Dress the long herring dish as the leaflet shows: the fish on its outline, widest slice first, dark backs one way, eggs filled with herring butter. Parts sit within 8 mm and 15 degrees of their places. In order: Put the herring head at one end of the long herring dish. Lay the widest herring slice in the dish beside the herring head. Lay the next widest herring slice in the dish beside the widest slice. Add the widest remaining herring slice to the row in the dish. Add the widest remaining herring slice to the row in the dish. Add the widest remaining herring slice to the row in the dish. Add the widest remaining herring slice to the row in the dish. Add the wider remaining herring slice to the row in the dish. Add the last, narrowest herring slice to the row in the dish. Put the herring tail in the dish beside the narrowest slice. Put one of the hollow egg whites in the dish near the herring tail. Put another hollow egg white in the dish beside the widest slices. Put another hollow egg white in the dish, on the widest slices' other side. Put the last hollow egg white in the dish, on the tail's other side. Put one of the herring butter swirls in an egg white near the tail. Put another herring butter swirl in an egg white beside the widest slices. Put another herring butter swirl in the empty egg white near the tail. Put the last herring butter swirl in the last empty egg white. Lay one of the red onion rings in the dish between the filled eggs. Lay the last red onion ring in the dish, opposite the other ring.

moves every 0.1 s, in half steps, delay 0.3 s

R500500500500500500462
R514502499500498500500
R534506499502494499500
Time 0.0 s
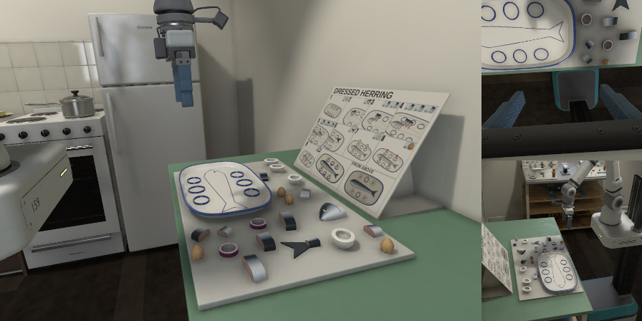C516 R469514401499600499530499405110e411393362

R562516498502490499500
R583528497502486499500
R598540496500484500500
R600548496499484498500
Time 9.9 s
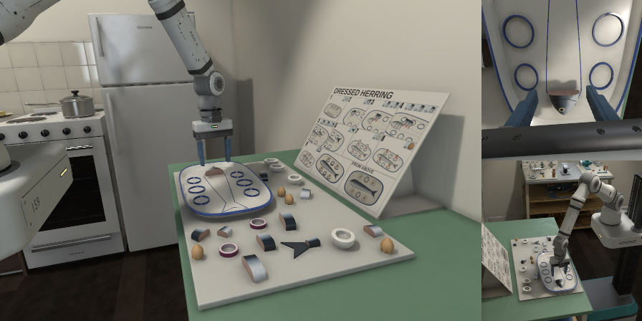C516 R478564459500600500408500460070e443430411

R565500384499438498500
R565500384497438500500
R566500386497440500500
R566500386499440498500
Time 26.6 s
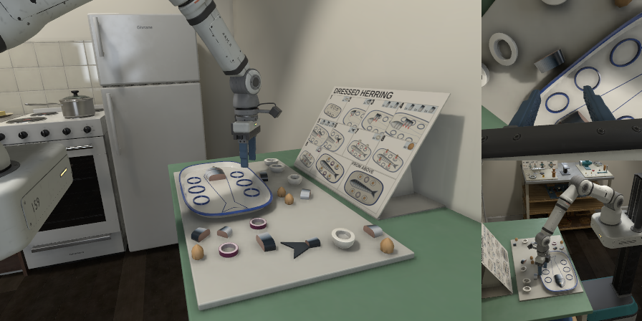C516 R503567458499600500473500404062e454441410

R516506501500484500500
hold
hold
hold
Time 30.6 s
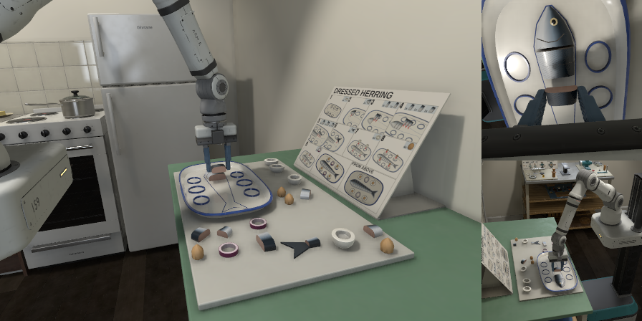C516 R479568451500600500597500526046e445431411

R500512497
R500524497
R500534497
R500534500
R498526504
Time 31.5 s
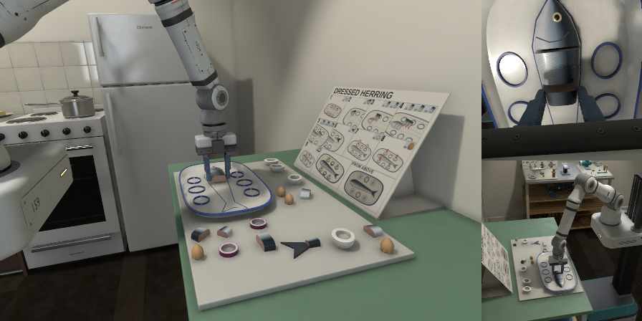C516 R478576451500600500596500527046e447437414

R500502500
hold
hold
hold
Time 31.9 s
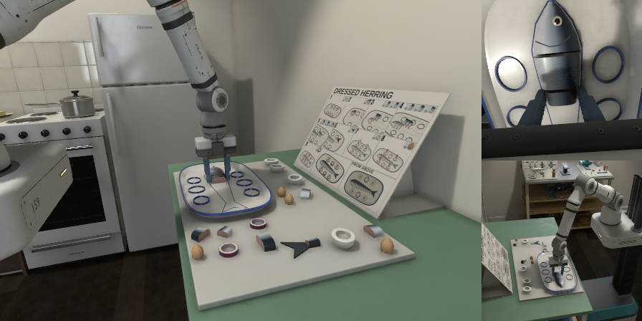C516 R478577452500600500596500527048e447437414

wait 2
R500490500
R499478498
R499462498
R501454494502502499500
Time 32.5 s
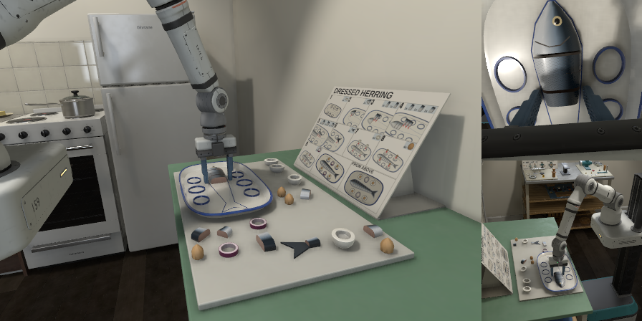C516 R478577452500600500596500527061e447437414

R508448474500514500500
R519450445500528500500
R530466414500546500500
R537488391500558500500
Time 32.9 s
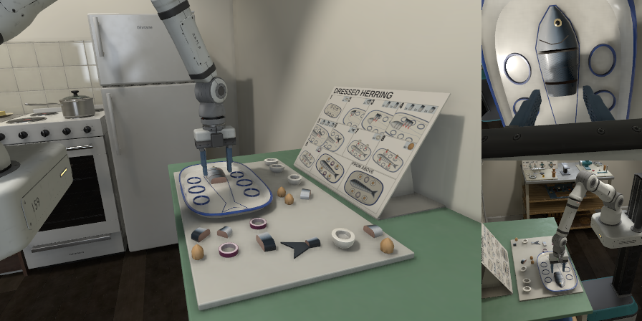C516 R479568450500600500597500523061e445431410

R540500378498564501500
R542502377500564500500
R540500378500564500500
R540500378500566500500
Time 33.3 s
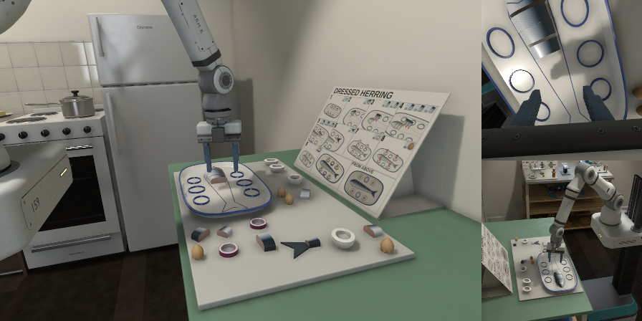C516 R484564433500600500600500492061e447425401

R540500378500566500500
R540500378498564501500
R540504378498564501500
R541510380500564500500
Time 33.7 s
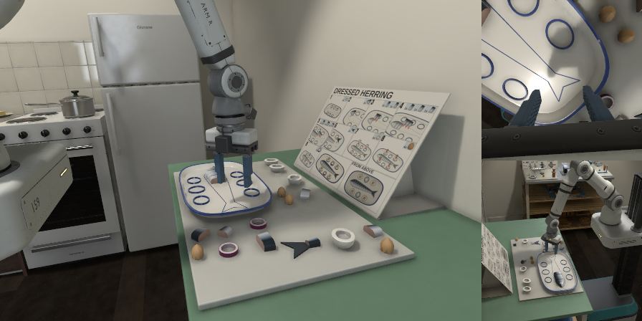C516 R494564405500600501583500443061e456421384

R537524388500560500500
R532532400499552498500
R524532426497538500500
R518522451497526500500
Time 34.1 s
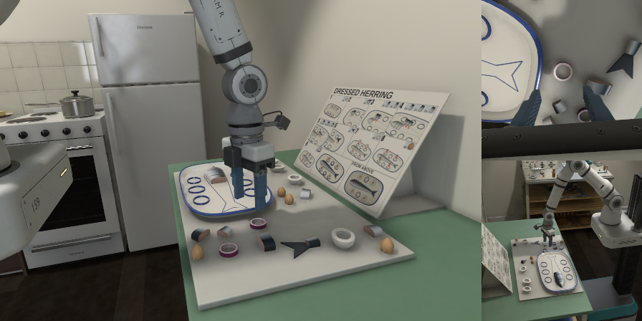C516 R502566381500600501550501414061e463422369

R510512477
R502504493500504500500
hold
hold
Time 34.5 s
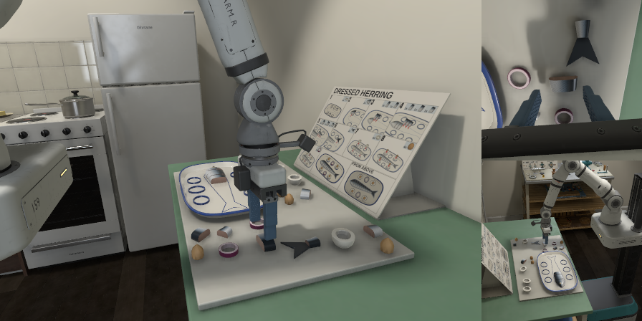C516 R505571370500600500532500405061e467426363

hold
R500510500500498500500
R501522502
R501534502500498500500
R501536502500498500480
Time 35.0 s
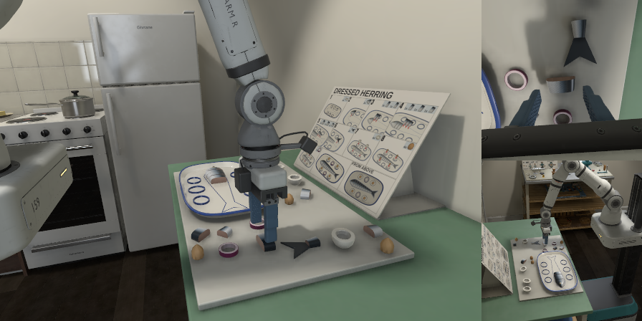C516 R505571370500600500531500405061e468426363

R500526500
R500514500
hold
hold
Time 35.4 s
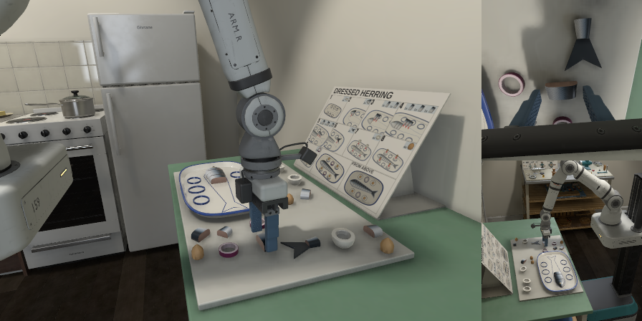C516 R506577370500600500533500405061e471431363

hold
hold
hold
hold
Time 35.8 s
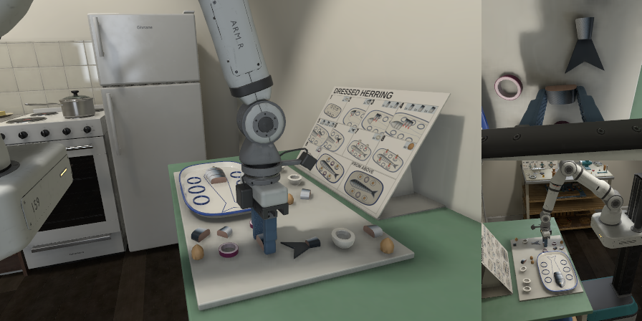C516 R506579370500600500533500406042e472432364

hold
R499488498
R499474498
R499456498
R496446505500498500500
R490442530499484498500
R479448559500466500500
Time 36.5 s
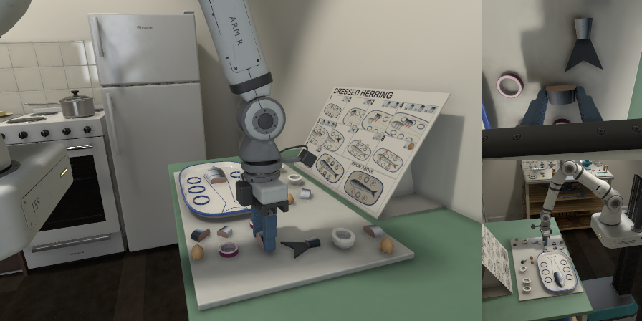C516 R506577370500600500533500406041e471430363

R468466593500446500500
R459484614500432500500
R455496628500424500500
R454500631500424500500
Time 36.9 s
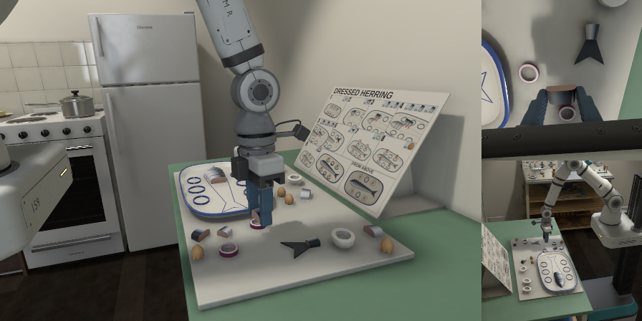C516 R504566376500600500543500410041e464422366

R456500630500424500500
R456500630500424500500
R456502630500424500500
R458506629500424500500
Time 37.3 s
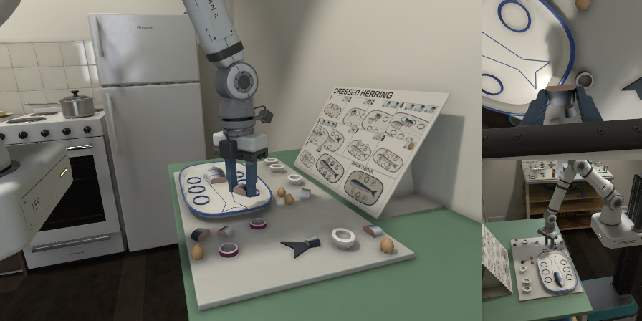C516 R494564403500600500585500447041e455421385

R459514620501430502500
R463522606501438502500
R474522578501454502500
R483516551502470499500
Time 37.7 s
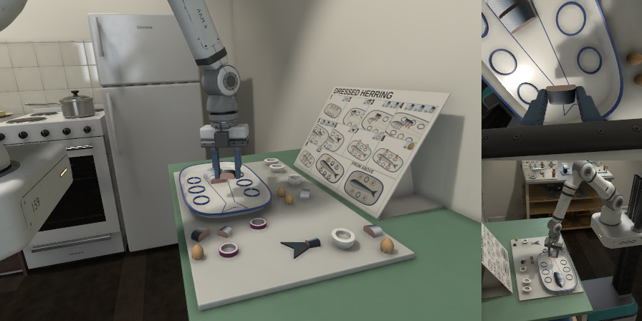C516 R486564426501600499600499491041e450423396

R491508525502486499500
hold
hold
hold
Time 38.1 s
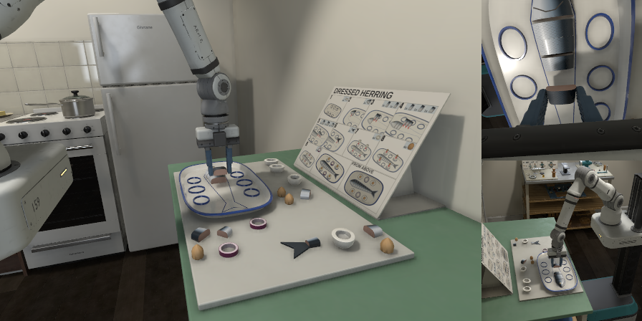C516 R481568443500600499597500526041e447429407

hold
R500512500
R501524502
R501534502
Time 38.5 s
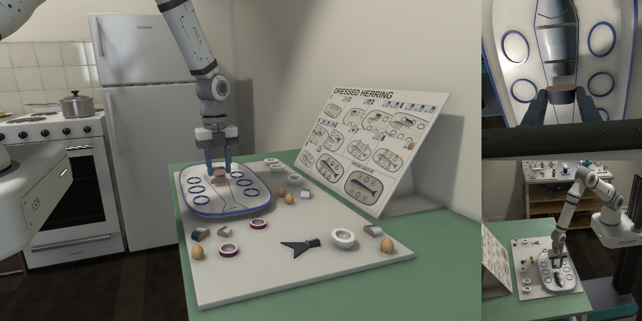C516 R480569444500600500596500528041e446429407

R501532502500498500500
R498524504
R498516507
R498508507
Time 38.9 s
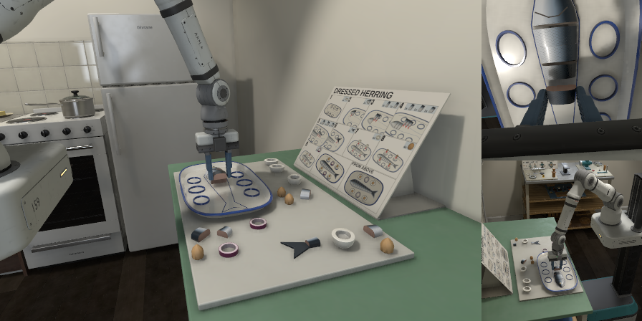C516 R480574444500600500596500527041e448434410

R500506503500500500515
hold
hold
hold
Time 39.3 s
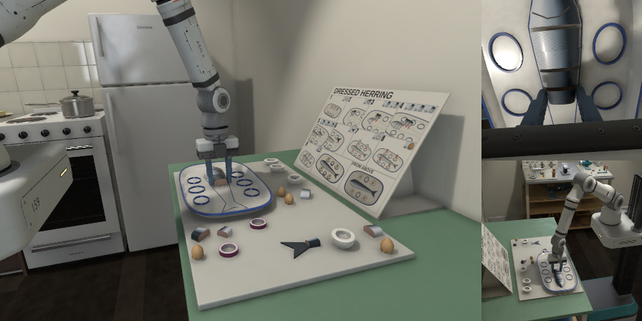C516 R480577445500600500596500528041e449436411

hold
hold
hold
hold
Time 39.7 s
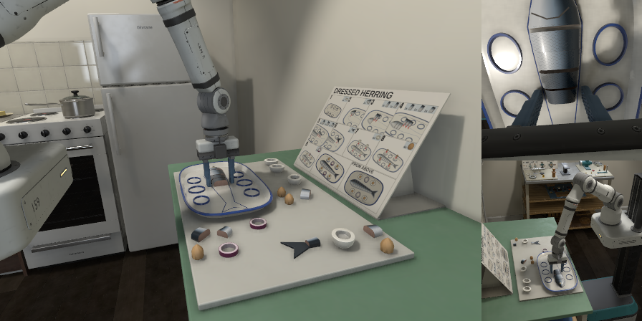C516 R480577445500600500596500528056e449436411

R497490500
R497478500
R499464498
R503456498500504500497
R520450493500520500500
R537450486501542502500
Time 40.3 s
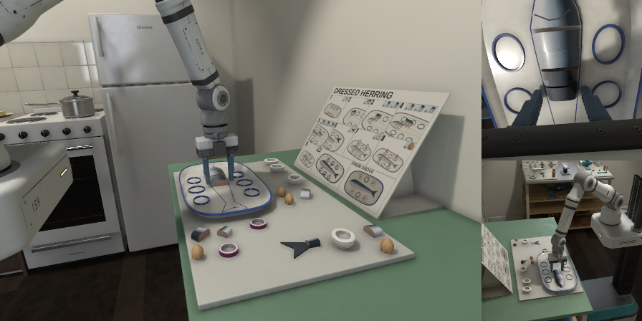C516 R480574445500600500596500528056e448434410

R560466476501566502500
R578486470501584502500
R584500465498592501500
R587500466498594501500
